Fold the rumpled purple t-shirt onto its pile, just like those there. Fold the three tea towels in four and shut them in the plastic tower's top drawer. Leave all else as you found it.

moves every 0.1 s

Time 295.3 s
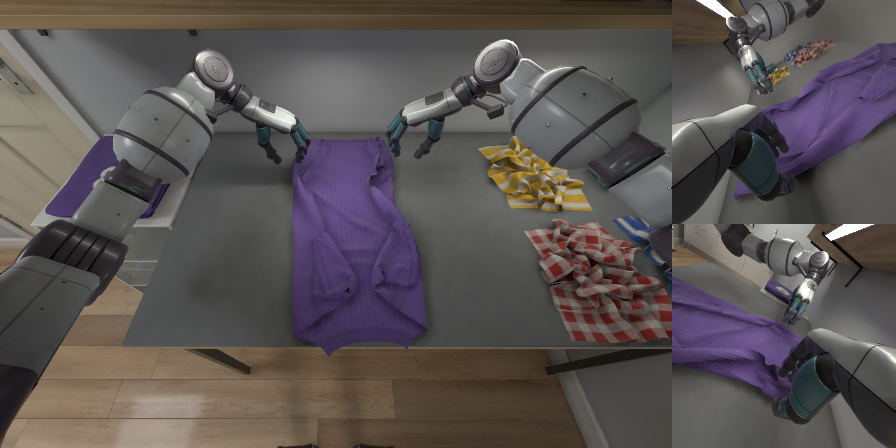C554 R551614401490600501402490516037t521529653i530586655m505586654e635574302 L467619402510599500401510493039t521471653i530413654m506412654e394596306 E500554

hold
L500500500501500500500
R500501497t500498500i500502500m500502500 Lt500503500i500497500m500498500
R497502482500499500500t500495500i500505500m500506500 L501502501t500504500i500496500m500496500
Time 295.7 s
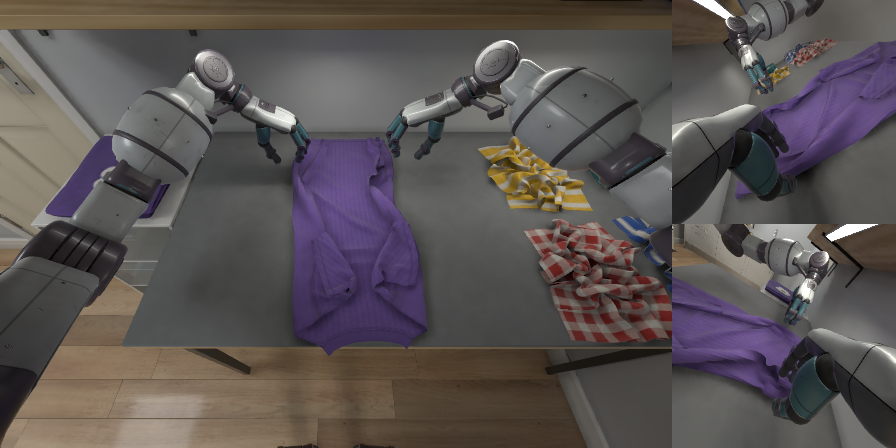C554 R550614400490600501402490516039t521528653i530587655m505587654e635574302 L468619402510599501401510493041t521473653i530411654m506411654e393596306 E500554

R494502466500498500500t500494500i500506500m500507500 L503502502
R493502457500498500500i500505500 L504502502
R493503455500497500500e521499476 L504502502
R493504456499497500500 L503504503
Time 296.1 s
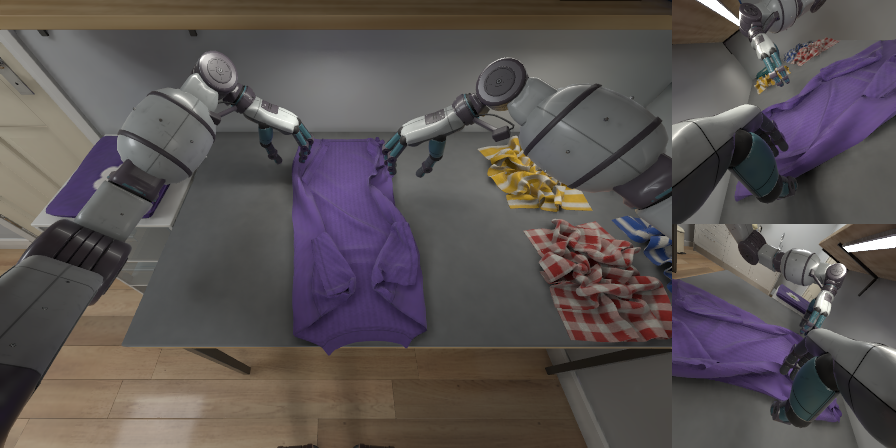C554 R547615382491600502401491513050t521523653i530593655m505594654e643574293 L469620404510600501401510493046t521475653i530409654m506408654e395596307 E500554

R493504457499497501500 L503504504
R493504457499497501500 L503503504
R493504456499497500500 L504502503
R493503457499497500500e515495480 L504502502
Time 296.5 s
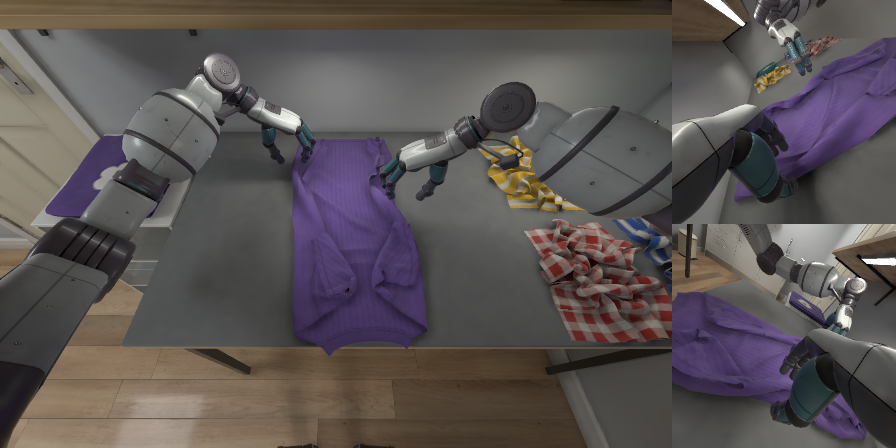C554 R544616363491600501401491509050t521523653i530593655m505594654e650574283 L470621405510600501401510493046t521475653i530409654m506408654e396597307 E500554

R494504460499497501500 L503503502
R496509475 L502505502
R498514491 L501508501
R500517500 L500510501
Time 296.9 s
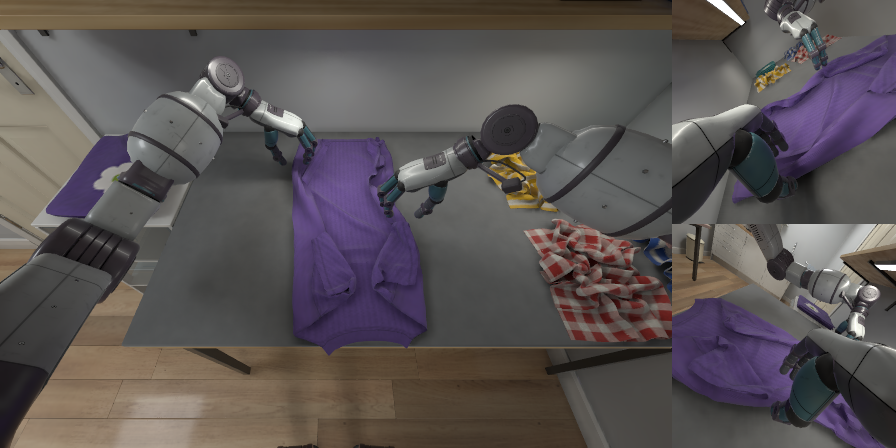C554 R543621355490600501401490507050t521523653i530593655m505594654e654574277 L471624406510600501401510493046t521475653i530409654m506408654e397597308 E500554

R500518501 L499510501
R500517500 L499508500
R500516500 L500508499
R500516500 L500508499
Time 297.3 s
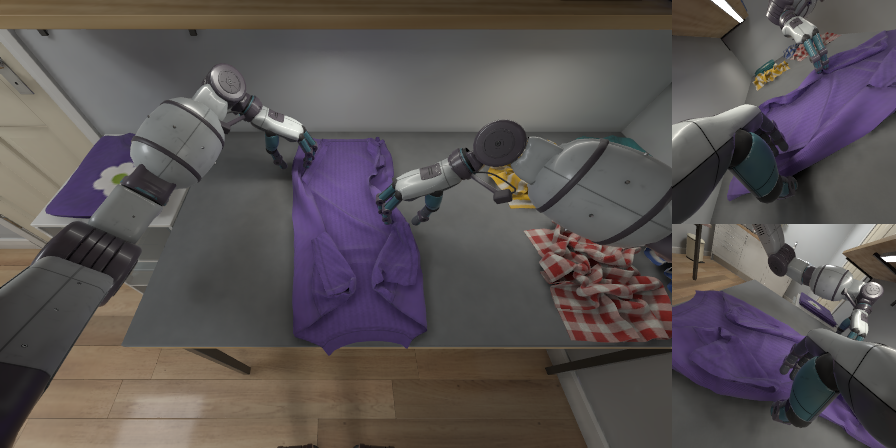C554 R543628355490599500401490507050t521523653i530593655m505594654e653577277 L471627405510599501401510493046t521475653i530409654m506408654e398598307 E500554

R500516500 L500508500
R500510500 L500505501
hold
hold
hold
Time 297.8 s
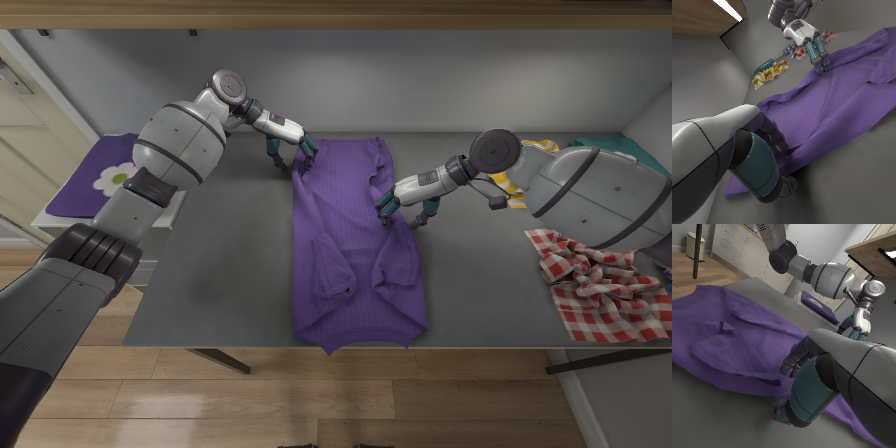C554 R543631355490600500401490507050t521523653i530593655m505594654e653578276 L471629406510600501401510493046t521475653i530409654m506408654e398599307 E500554

Rt500501500i500499500 Lt500499500
Rt500505500i500496500m500496500 Lt500496500i500503500m500503500
R499500500t500506500i500495500m500495500 Lt500495500i500504500m500504500
R498500500i500494500m500495500 Li500504500m500504500
Rt500504500i500494500m500495500 Lt500496500i500504500m500504500
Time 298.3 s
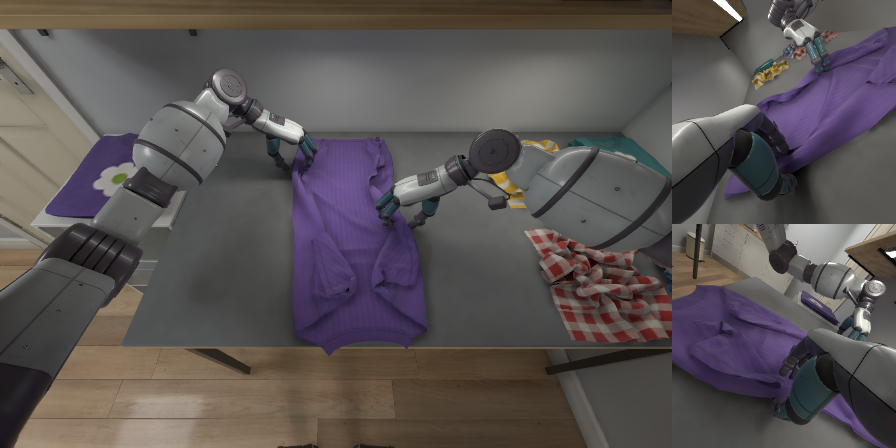C554 R543631355490600500401490507040t521529653i530588655m505589654e652579276 L471629406510600501401510493038t521471653i530412654m506412654e398599307 E500554

R499500500t500503500i500494500m500495500 Lt500497500i500504500m500504500
R499500500t500503500i500494500m500495500 Lt500497500i500504500m500504500
R498500501t500504500i500494500m500495500 Lt500497500i500504500m500504500
R498500501t500504500i500494500m500495500 Lt500497500i500504500m500504500
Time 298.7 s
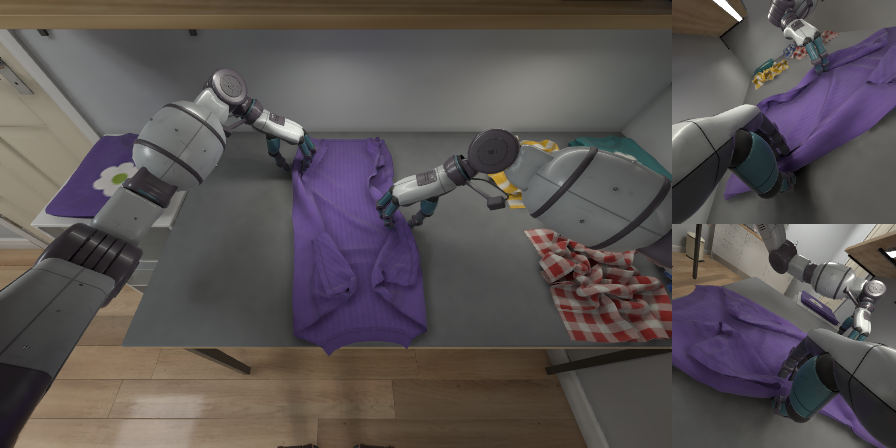C554 R542631355490600500401490507029t521532653i530581655m505583654e652579277 L471629406510600501401510493030t521467653i530417654m506417654e398599307 E500554

R498500500t500504500i500494500m500495500 Lt500496500i500504500m500504500
Rt500504500i500494500m500495500 Li500504500m500504500
R499500500t500504500i500494500m500495500 Lt500496500i500504500m500504500
R499500500t500504500i500494500m500495500 Lt500496500i500504500m500504500
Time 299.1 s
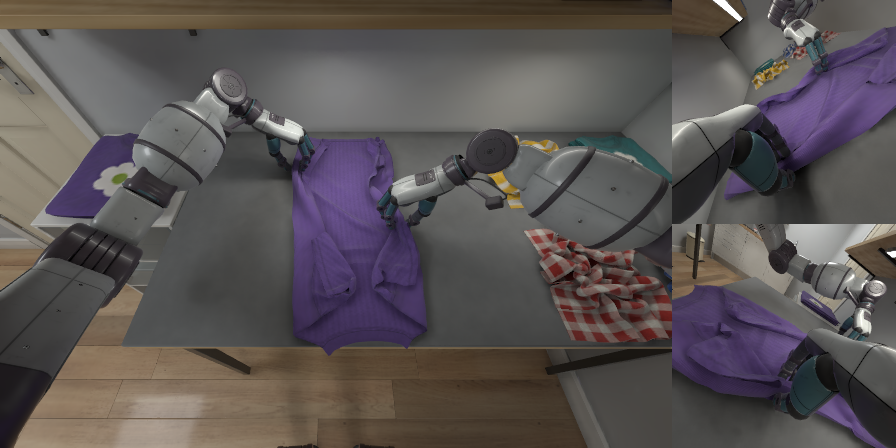C554 R542631355490600500401490507018t522537653i530573655m505577655e652579277 L471629406510600501401510493021t521463653i530422654m506422654e398599307 E500554

R498500500t500505500i500494500m500495500 Lt500496500i500505500m500504500
Rt500505500i500493500m500495500 Lt500496500i500505500m500504500
R499500500t500505500i500493500m500495500 Lt500496500i500505500m500504500
R499500500t500505500i500492499m500494500 Lt500496500i500505500m500504500
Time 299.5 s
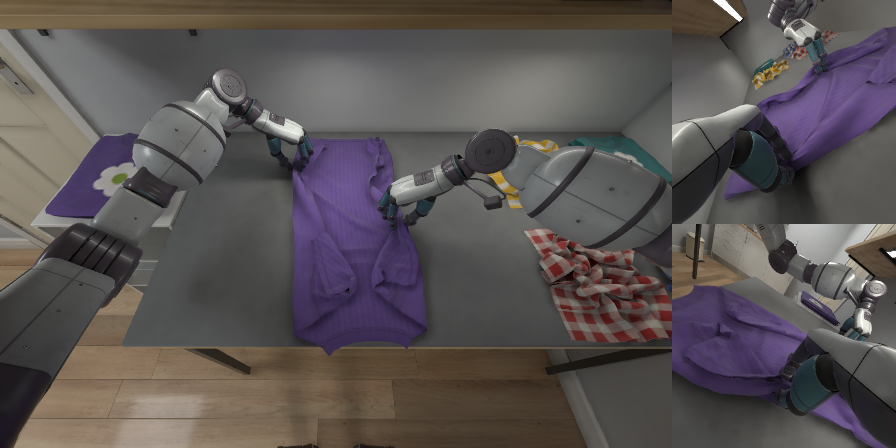C554 R541631355490600500401490507006t522542654i530566656m505570655e652579277 L471629406510600501401510493010t522458653i530428655m506427654e398599307 E500554

R498500500t500506500m500494500 Lt500496500i500505500m500504500
Rt500507500m500494500 Lt500496500i500505500m500504500
R499500501t500503499m500494500 Lt500496500i500506500m500504500
R499500501t501513496i499492497m501497498 Lt500496500i500506500m500504500
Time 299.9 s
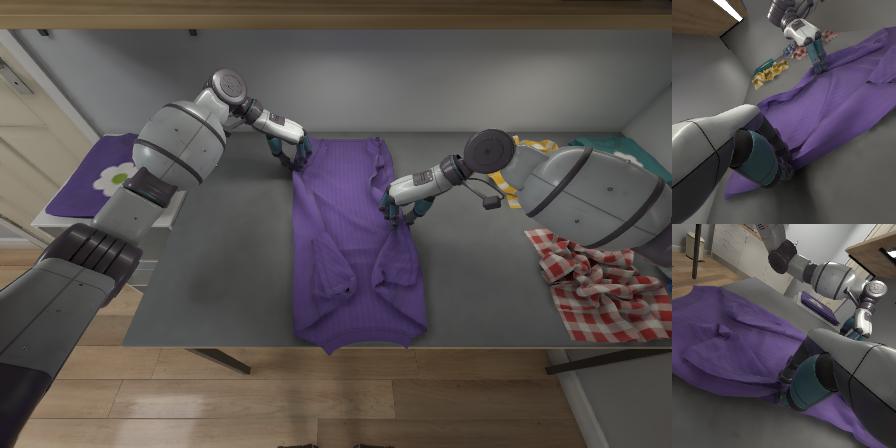C554 R540631355490600500401490507001t521542655i530563655m505564655e651579278 L471629406510600501401510493001t522454653i530434655m506432654e398599307 E500554

R499500500t503528490i498483493m501493495 Lt500495500i500506499m500505500
Rt505541483i498475488m501490493 Lt500494500m500505500
Rt506544480i499473486m501489494 Lt500498499i500504499m500505500
Ri500473487 Lt500488497i500509497m500503499
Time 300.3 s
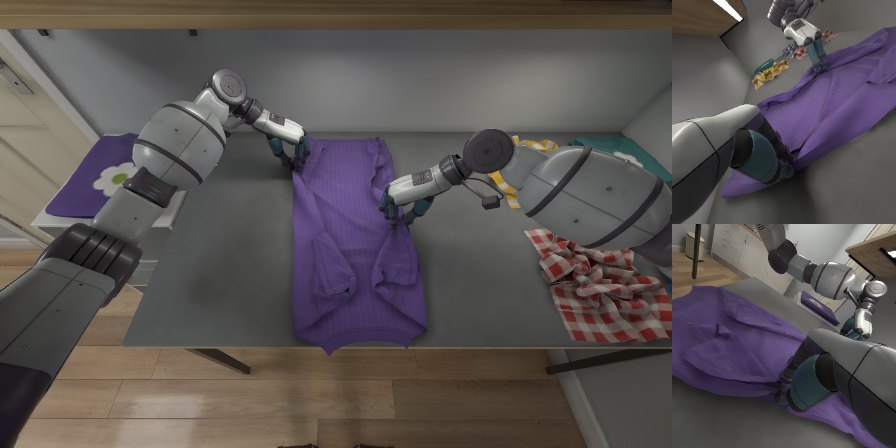C554 R540631355490600500401490507000t521544654i529563655m506561653e651579278 L471629406510600501401510493000t522454655i530435656m506437655e398599307 E500554

Lt502473490i499519493m501507496
Lt504460482i498526487m501511493
Lt505457479i496528486m501511493
Lt505458480m501510494
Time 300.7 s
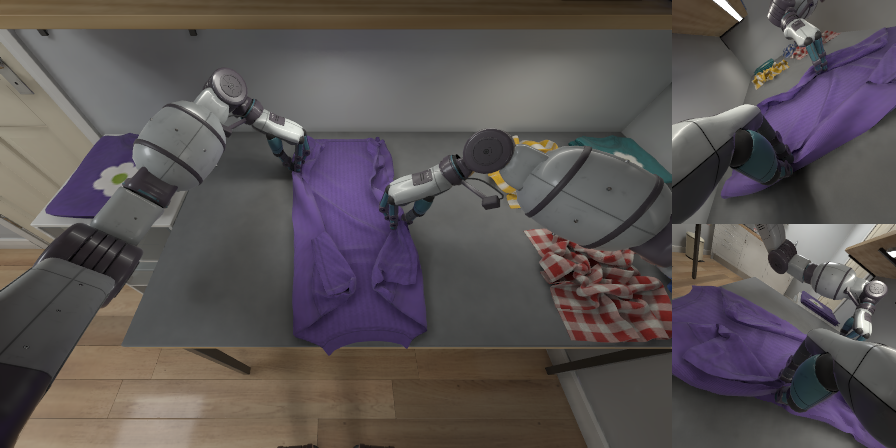C554 R540631355490600500401490507000t521545654i530563655m507561653e651579278 L471629406510600501401510493000t521452654i531436655m506439653e398599307 E500554

hold
hold
R497497500e500496503 L504497500
R494494500 L507495500
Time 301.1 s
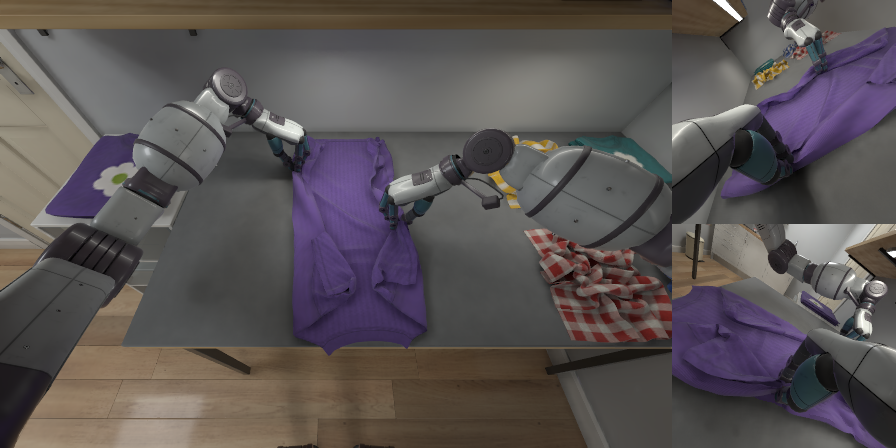C554 R540631355490600500401490507000t521545654i530563655m507561653e651579278 L472629406510600501401510493000t521452654i531436655m507439653e398599307 E500554

R493492500 L509494500
R493493499 L509494499
R493492500 L510493500
R493492500 L510494500
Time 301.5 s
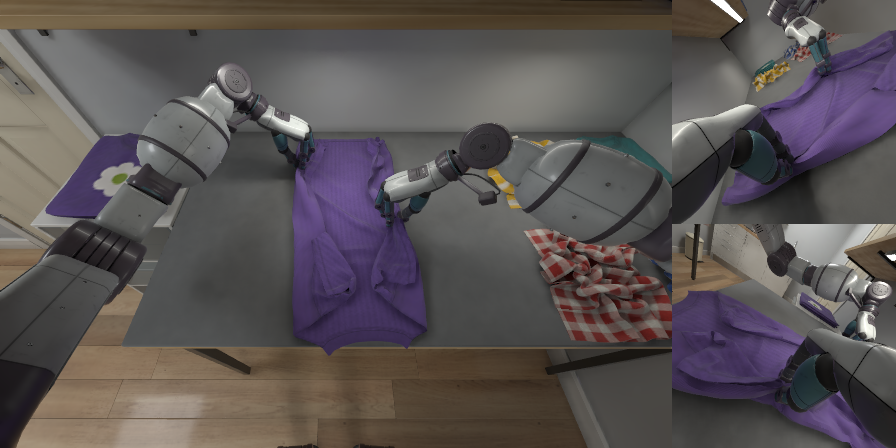C554 R537628355490600500401490507000t521545654i530563655m507561653e650578280 L475626406510600501401510493000t521452654i531436655m507439653e400599308 E500554

R493496500500500501500 L510498500500500499500
R493500500501500503500 L510502499500500497500
R492502500501500504500 L511504500500500496500
R492502500500500504500 L511504500500500496500
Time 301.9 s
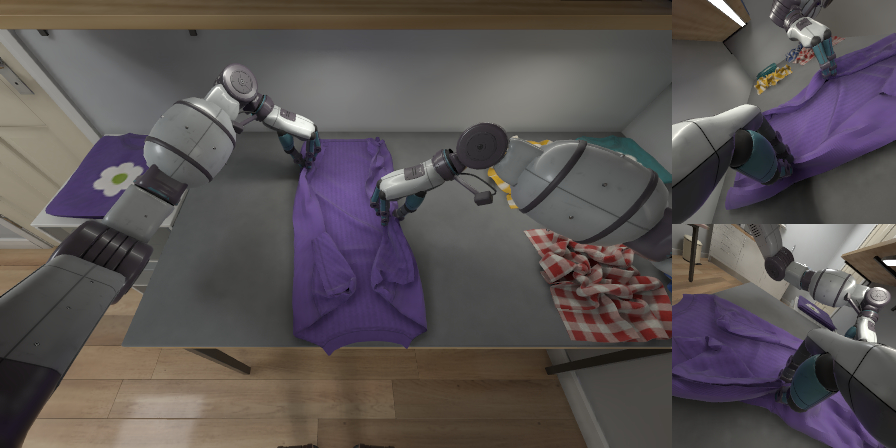C554 R533627355487599501401487507000t521545654i530563655m507561653e649580280 L480626406513599501401513493000t521452654i531436655m507439653e402600308 E500554

R493503500500500503500 L511504500500500497500
R493503500500500503500 L511504500500500497500
R492503500500500503500 L511503500501500496500
R493502500501500503500 L510503500501500497500
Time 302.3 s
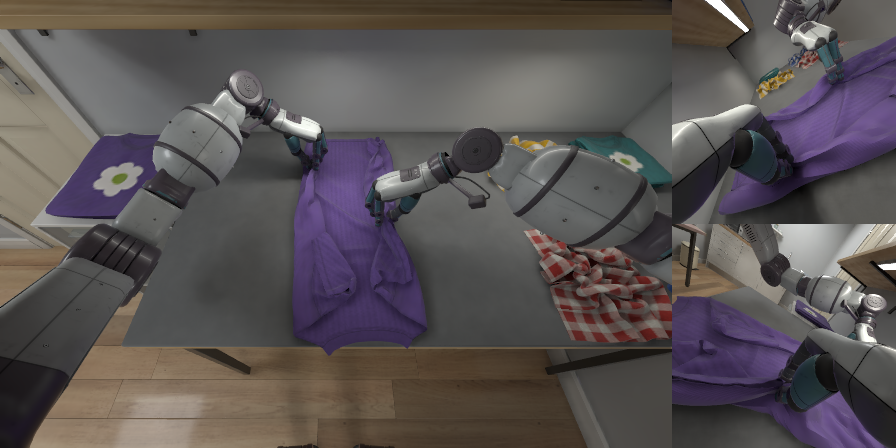C554 R530628355482598501402482507000t521545654i530563655m507561653e648582280 L485628406518598501402518493000t521452654i531436655m507439653e405602308 E500554

L506503500500500498500
R498500499500500501500
hold
R500501500
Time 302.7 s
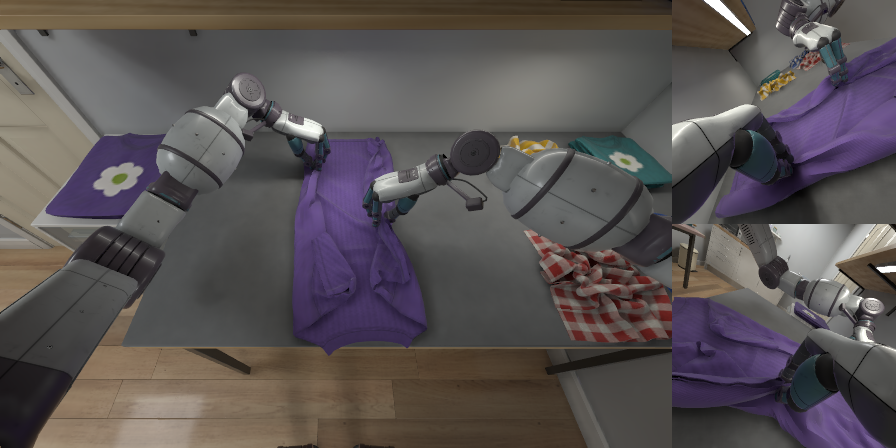C554 R529628355481598501402481507000t521545654i530563655m507561653e648583280 L487628406520598501402520493000t521452654i531436655m507439653e406603308 E500554

hold
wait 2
R501501500t505538483i498475488m500492495 Lt505463483i497525488m500508495
R502501500t502520492i499492496m499504499 Lt503482492i498509495m499496499
R503501500t500496498i500513499m499519501 L501501500t501508498i499486500m499481501
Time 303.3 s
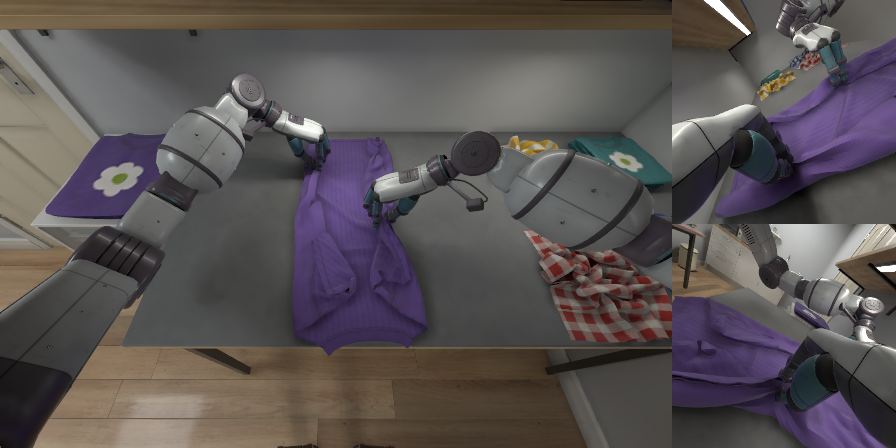C554 R529629355481598501402480507000t521545654i530565655m506562653e648583280 L487628406520598501402520493000t521451654i531435655m506438653e406603308 E500554

R503501500t500484500i499521500m500517501 Lt501519499i499480500m500477501
R503502500t500481500i500522499m501519501 Lt501523501i499477500m500481502
R503502500t500486501i500514500m500511501 L500501500t500514501i500487499
Rt500496500i500504499 Li500497499
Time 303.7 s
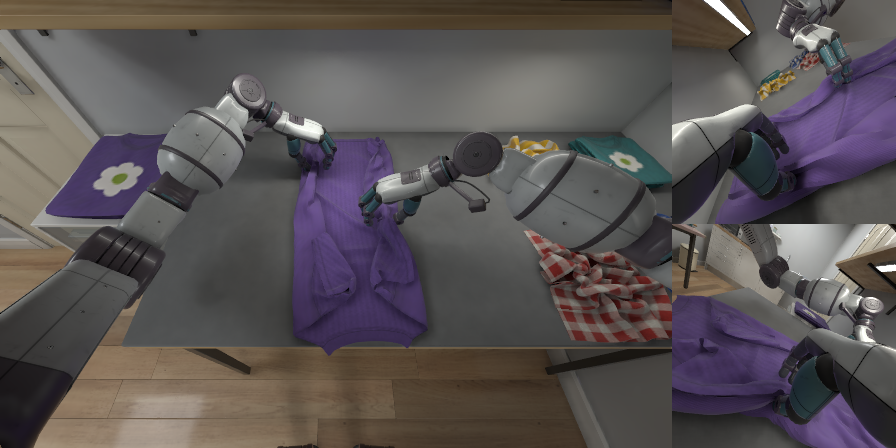C554 R531629355480598501402480507037t521529653i530588655m506585654e649583279 L487629406520598501402520493037t521471653i529413655m506414655e406603308 E500554

Ri500499500m500501500
hold
Rt500501500 Lt500500501
Lt500499501
hold
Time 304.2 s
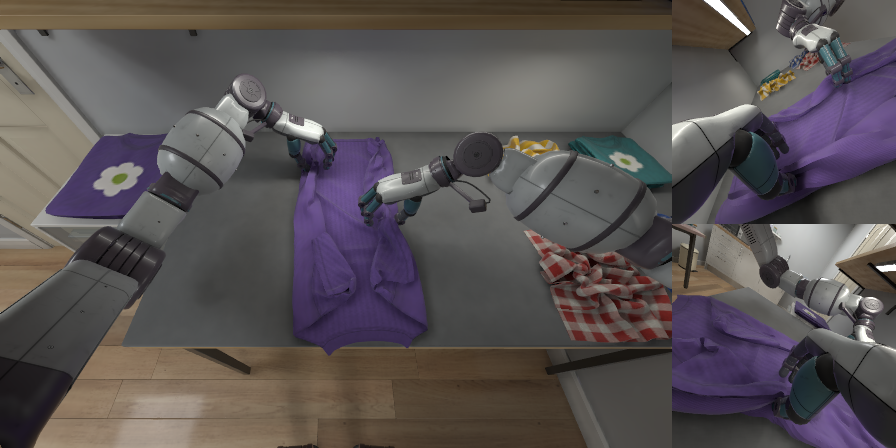C554 R531629355481598501402480507037t521529653i530587654m506586654e649583279 L487629406520598501402520493037t522471654i530414654m506414655e406603308 E500554

hold
hold
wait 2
R499493500 L502493500
R497486500 L503486500e497494504
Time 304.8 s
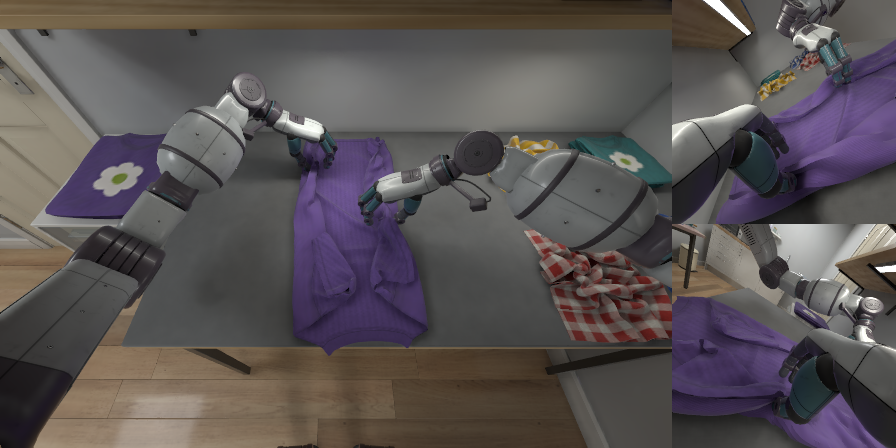C554 R530627355480598501402480507037t521530653i530587654m506586654e649582279 L487627406520598501402520493036t522470654i530414654m506414655e406603308 E500554

R496482500 L504483500e497492505
R496483500 L503484499
R496483501 L503483500
R498484500500501500500 L502484498500499500500
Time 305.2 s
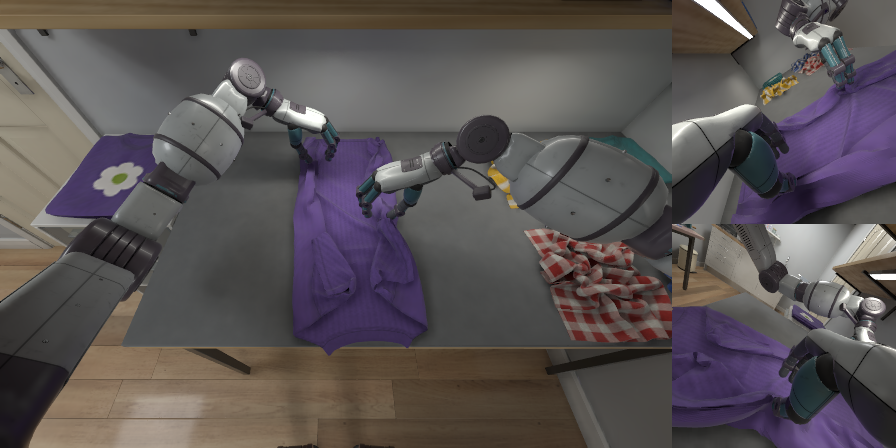C554 R529620355481598501402481507037t521530653i530587654m506586654e649580281 L489620405520598501402520493036t522470654i530414654m506414655e405600310 E500554

R503487497499506499500e508488496 L499488486500493501500
R510491494499512498500 L495491472499487502500
R513492493499516498500 L492492464499485502500
R513492492499516498500 L491492464499484502500
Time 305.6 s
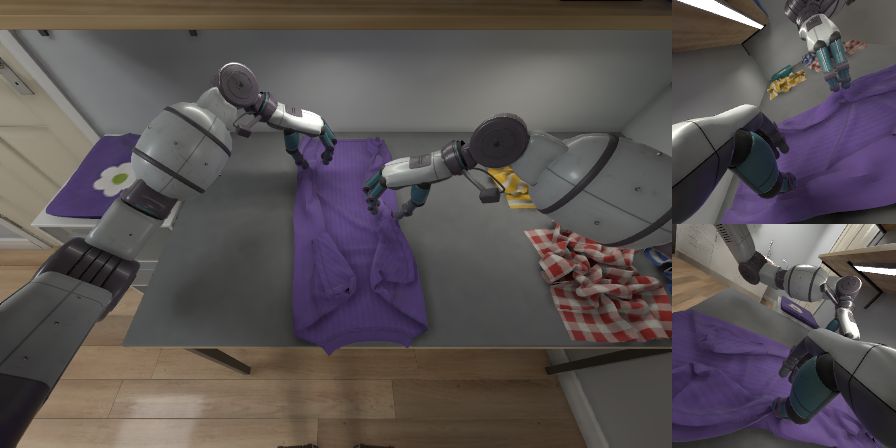C554 R533616353484599503405483525036t521530653i530587654m506586654e653575277 L486616394516599504405517475036t522470654i530414654m506414655e396603302 E500554

R513492494499516498500 L492493465499484503500
R513493495499516497500 L493494466499484503500
R513494494500516497500 L492494466498484502500
R513493493500516497500 L492493465498484502500
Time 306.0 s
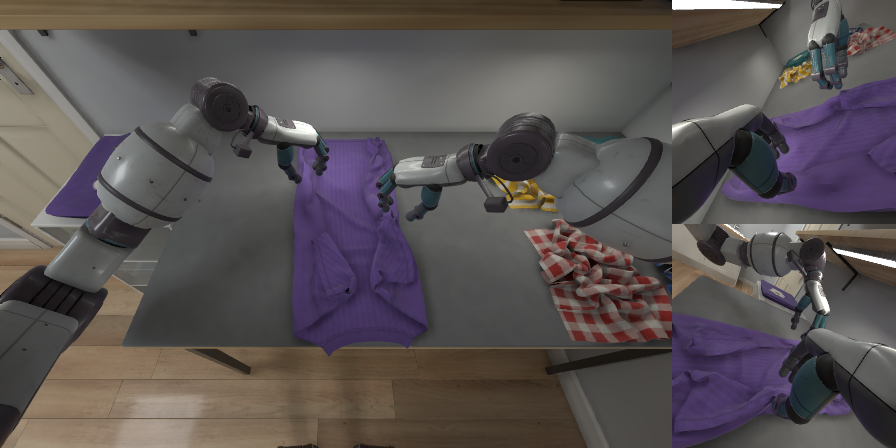C554 R539613350488599505413487547036t521530653i530587654m506586654e659570270 L483613379512599505413513452036t522470654i530414654m506414655e385606290 E500554

R513493493499516498500 L492492465499484502500
R513494494499515498500 L493493468499486502500
R508497497499509498500 L496497480499491502500
R503498500500503499500
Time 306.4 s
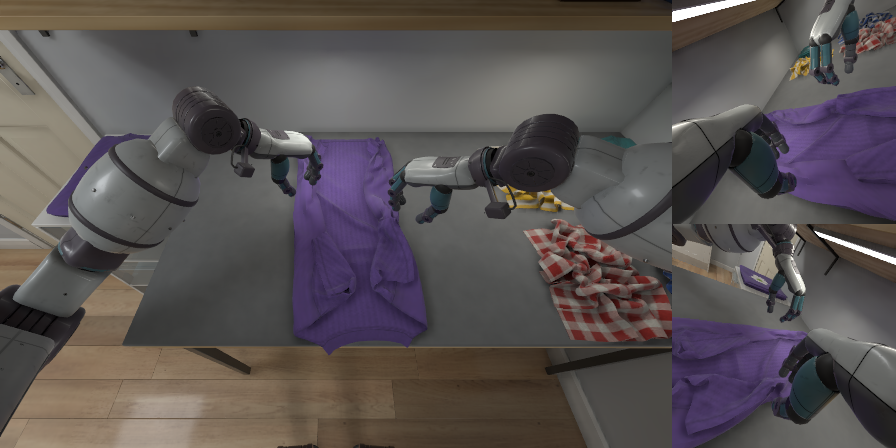C554 R543611349492599506422490562036t521530653i530587654m506586654e662567266 L481611369508599507422511438036t522470654i530414654m506414655e378607283 E500554

hold
hold
R500501500
R500501499 L499500499
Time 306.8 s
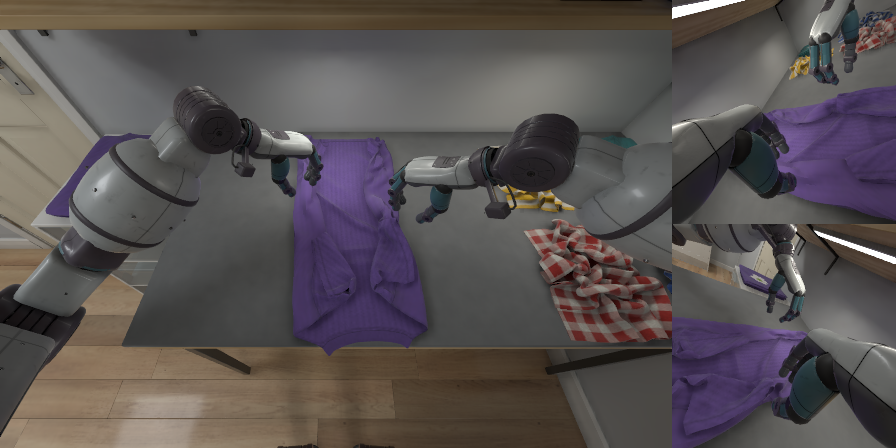C554 R543611349492599506422490562036t521530653i530587654m506586654e662567265 L481611369508599506422510438036t522470654i530414654m506414655e378607282 E500554

Re500495500 L500501499e500497497
R500501500e499491500 L500502500e500494495
R500501500e499489499 Le500490493
Re498489497 Le500488491
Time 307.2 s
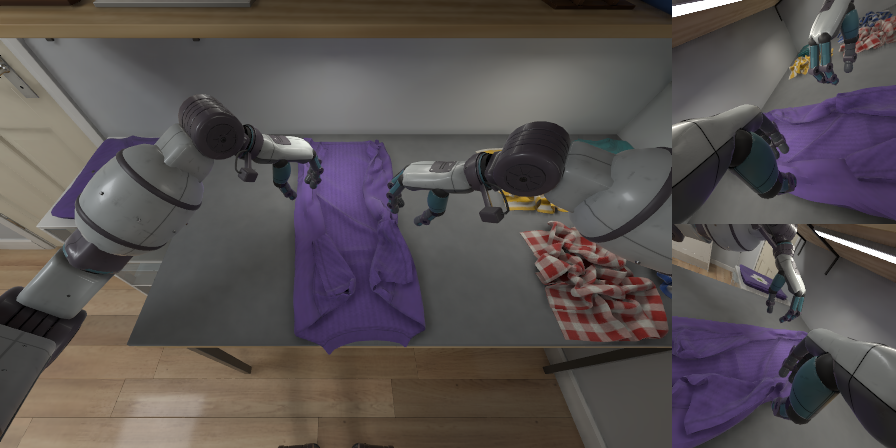C554 R543615350492599506422490561036t521530653i530587654m506586654e662568266 L481616370508600506422510438036t522470654i530414654m506414655e378609282 E500554

Re497487497 Le501485490
Re497486497 Le501484489
Re497485496 L500502499e501483489
Re496485496 Le501482489
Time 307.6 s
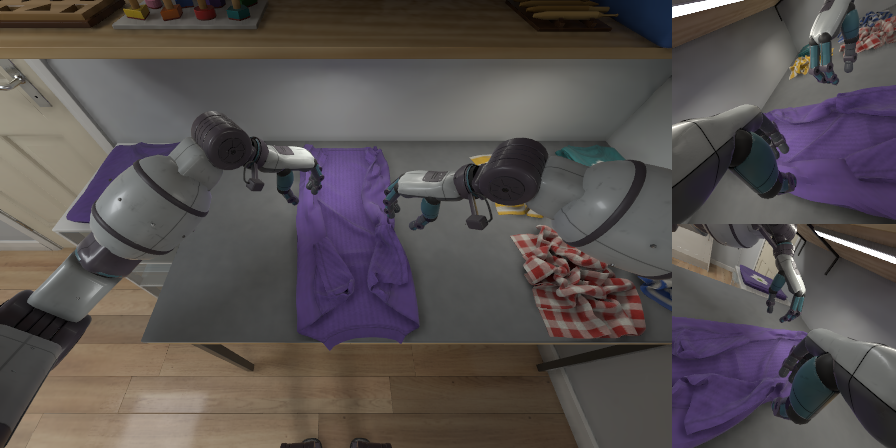C554 R543625354492599506422490561036t521530653i530587654m506586654e661572269 L481625374508600506422510438036t522470654i530414654m506414655e379612282 E500554

Re496484496 Le502481489
Re495484496 Le502481489
Re495484496 Le503481489
R500500500e495486497 L500500500e503482491
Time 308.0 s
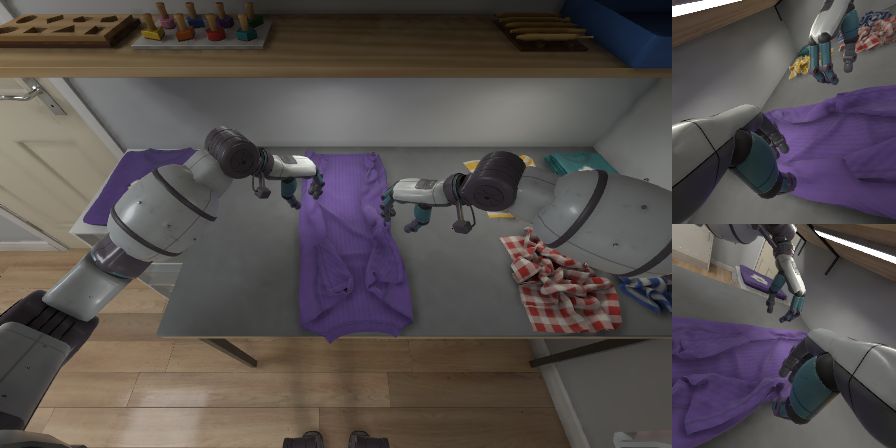C554 R543636359492599506422490561036t521530653i530587654m506586654e659576273 L480636379508600506422510438036t522470654i530414654m506414655e379615283 E500554

R500499500e496488497 Le502485493
Re497491498 L500500499e502489495
R500499500 L500499500e501493496
hold
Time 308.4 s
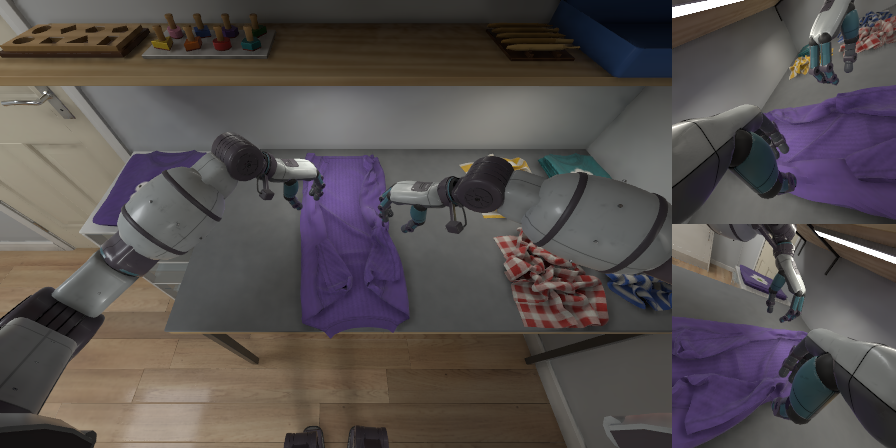C554 R543641363492599506422490561036t521530653i530587654m506586654e658577275 L480641383508600506422510438036t522470654i530414654m506414655e380615284 E500554

hold
hold
hold
L500498500
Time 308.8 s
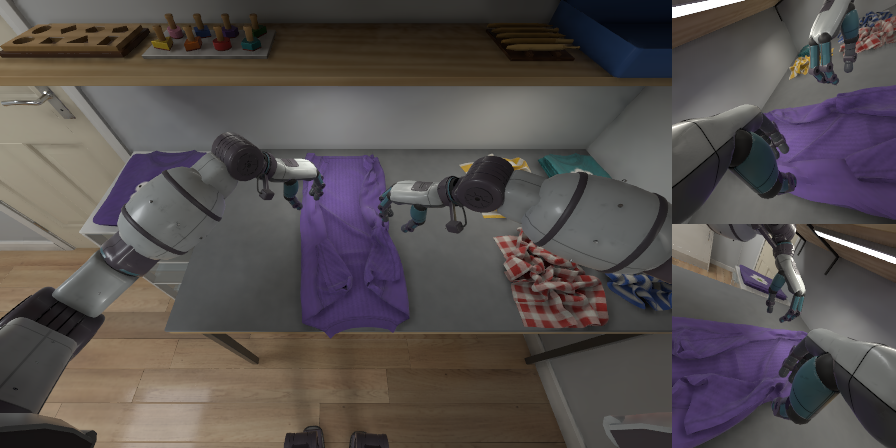C554 R543641363492599506422490561036t521530653i530587654m506586654e658577275 L480641383508600506422510438036t522470654i530414654m506414655e380615284 E500554

hold
B494499500
B482496500
B466492500
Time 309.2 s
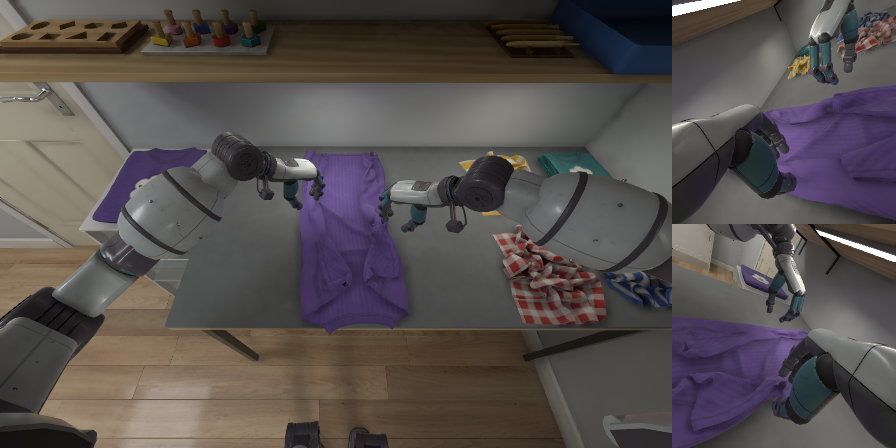C555 R543642362492600505422491561036t521530653i530587654m506586654e658576274 L481642382508600505422510438036t522470654i530414654m506414655e380615283 E500554

B454489500
B447487499
B448488499
B456490500
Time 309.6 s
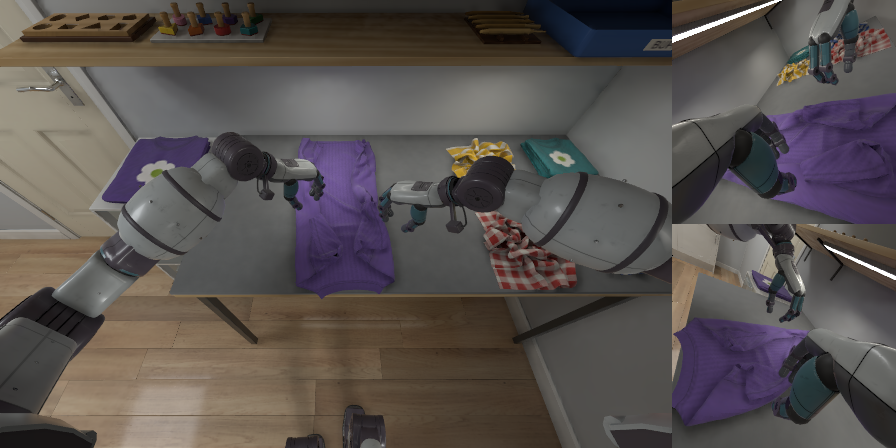C554 R543641364492599506422490561036t521530653i530587654m506586654e657577279 L480640384508599507422510438036t522470654i530414654m506414655e379615288 E500554

B470493500
B486496500
hold
hold
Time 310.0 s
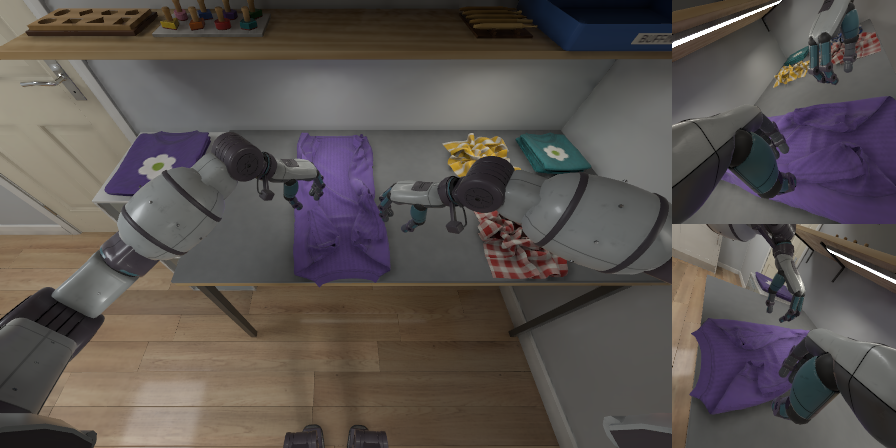C554 R543641363492599506422490561036t521530653i530587654m506586654e658577275 L480641383508599506422510438036t522470654i530414654m506414655e380615284 E500554

hold
hold
hold
hold
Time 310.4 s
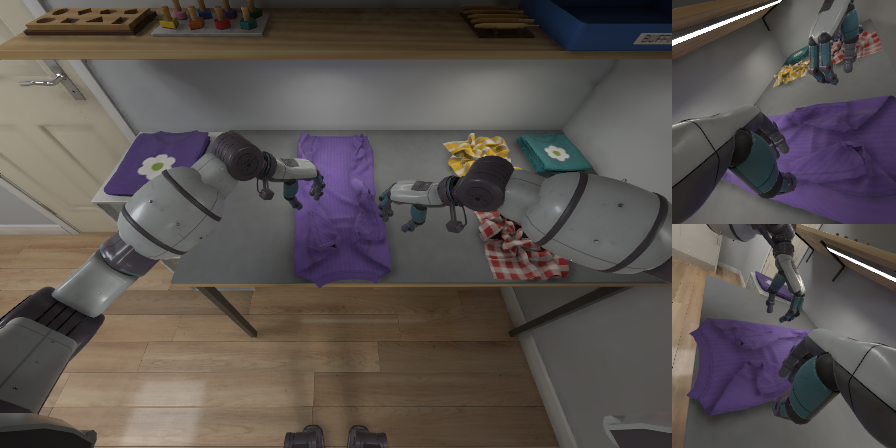C554 R543641363492599506422490561036t521530653i530587654m506586654e658577276 L480641383508599506422510438036t522470654i530414654m506414655e380615284 E500554

hold
hold
hold
hold
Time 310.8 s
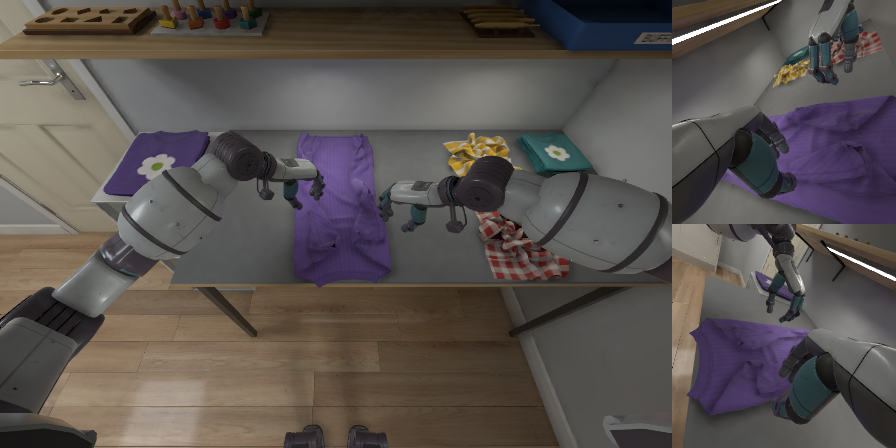C554 R543641363492599506422490561036t521530653i530587654m506586654e658577275 L480641383508600506422510438036t522470654i530414654m506414655e380615284 E500554

R497503491500506500500 L499503485500493500500
R494507484500513500500 L498506471500487500500
R492509479500516500500 L497508463500484500500
R492507480501516500500 L496505464501484500500
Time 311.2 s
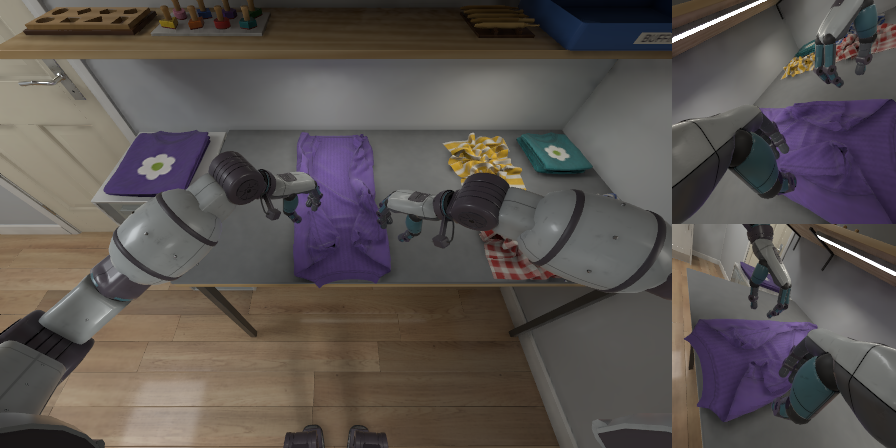C554 R541644357493599507434490574036t521530653i530587654m506586654e658580272 L479643371507599507435510425036t522470654i530414654m506414655e377618275 E500554

R492507481501516499500 L497507465500484501500
R492508481500516499500 L497508466500485501500
R492508481500516500500 L498508466500485501500
R492509481500515500500 L497508465500484501500
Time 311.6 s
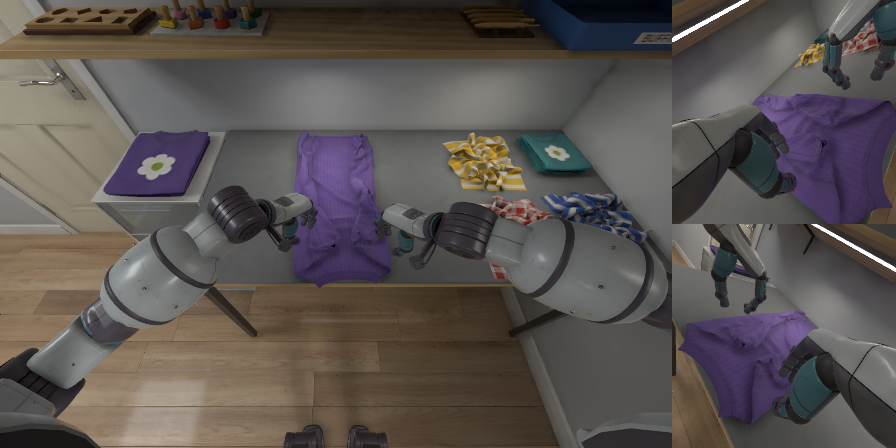C554 R538647349494599508453490588036t521530653i530587654m506586654e656588267 L478647357505599509454510412036t522470654i530414654m506414655e377624260 E500554

R492508481500515499500 L497507465500484501500
R492508481500516499500 L498508465500484501500
R492508480500516499500 L498508465500484501500
R493509482500515499500e486524497 L498508467499485501500
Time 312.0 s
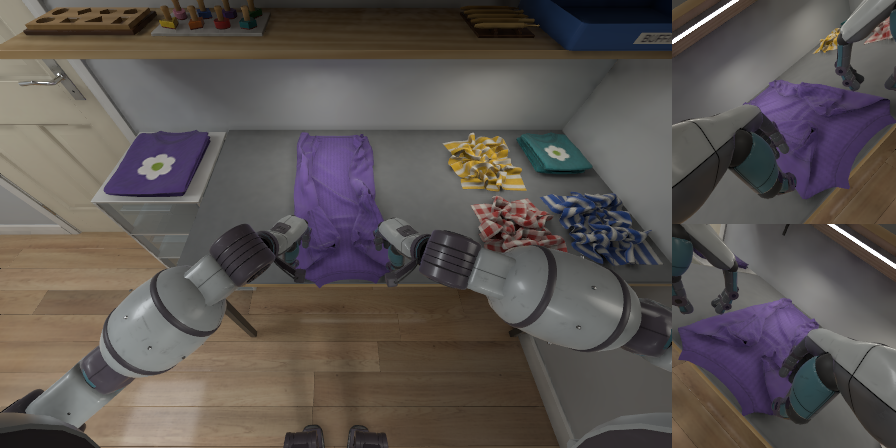C554 R535650341496600509475490596036t521530653i530587654m506586654e651599264 L477650342503599510476511404036t522470654i530414654m506414655e380631246 E500554

R495505488501509499500 L499504479499491501500
L500502493
L500501501500500501500
R500501501499500499500
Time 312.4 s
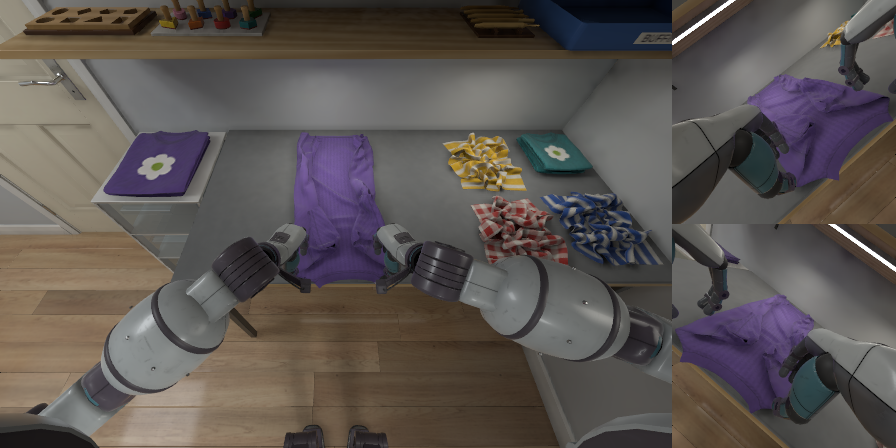C554 R534651339498599510480489597036t521530653i530587654m506586654e649602263 L477650338502599510481510402036t522470654i530414654m506414655e382634240 E500554

hold
hold
hold
hold
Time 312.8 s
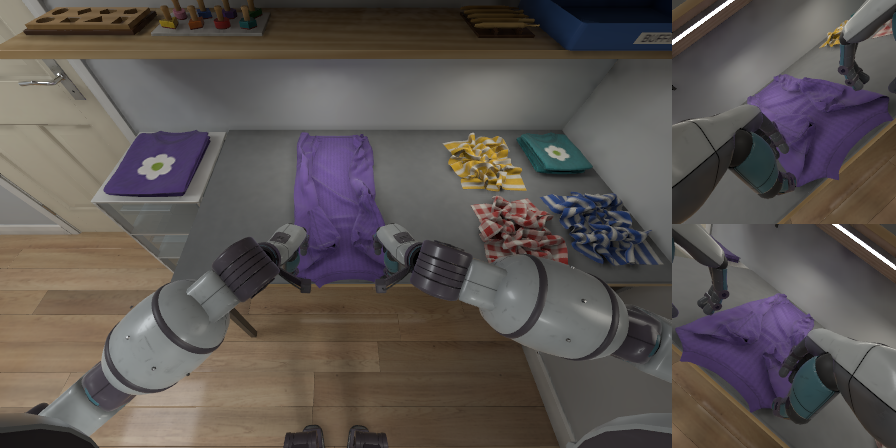C554 R534651339498600510480490597036t521530653i530587654m506586654e649602264 L477650338502599510481510402036t522470654i530414654m506414655e382634241 E500554

R501509502 L501509500
R503518503 L501518500
R503522503 L501522500
R503519503 L501519501
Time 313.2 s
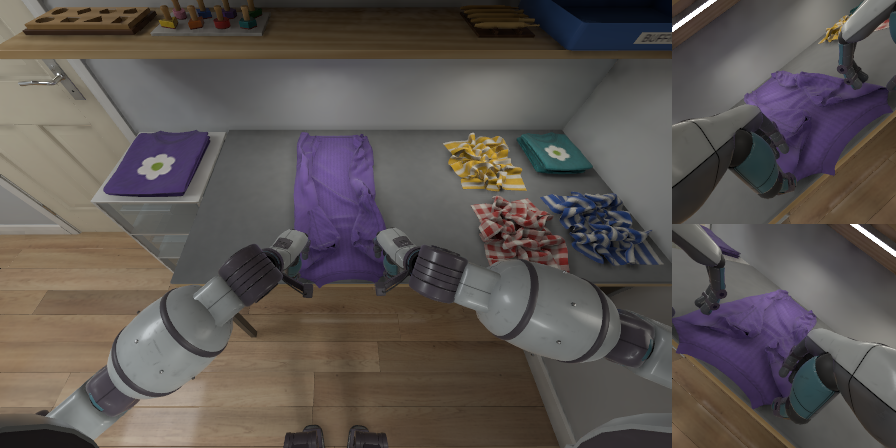C554 R535658340498600510480490597036t521530653i530587654m506586654e648604262 L477657338502600510480510402036t522470654i530414654m506414655e383634238 E500554

R502515502 L501515501
R501511501 L500511500
R500509500 L500509500
R499508500 L500508499
